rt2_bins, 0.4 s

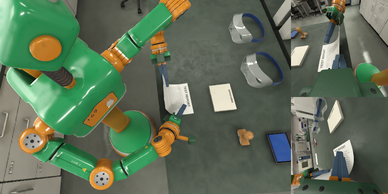R 314 228 897, -16 81 -56, 10 -55 -83, 0. L 193 261 912, 62 -53 -58, -69 -72 -8, 2. Camera 407 18 1610, -33 19 -93, 75 64 -13

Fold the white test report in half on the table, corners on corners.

0 127 136 108 128 128 128 254 128 128 128 128 128 128 255
